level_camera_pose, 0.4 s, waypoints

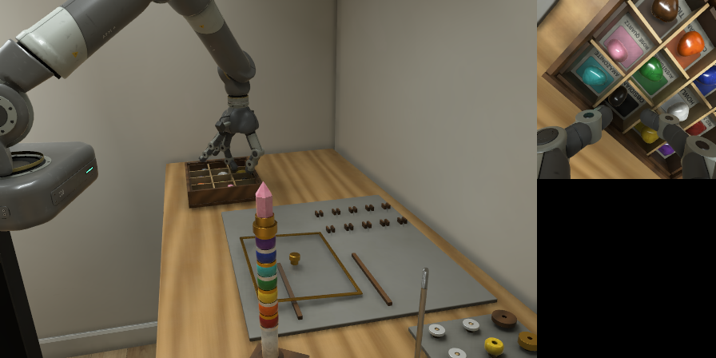R -94 409 1240, -1 100 1, -83 -1 55, 33, tips 0 -29 176, 30 123 159, 0 27 178, -30 125 157. Base. Camera 486, -1 35 94, 100 3 0
R476602560499600501417499555033t500500500i500500500m500500500r500500500 B500500500

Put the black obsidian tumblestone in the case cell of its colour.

R476601560499600501417498555033i500502498m500499499r500501500
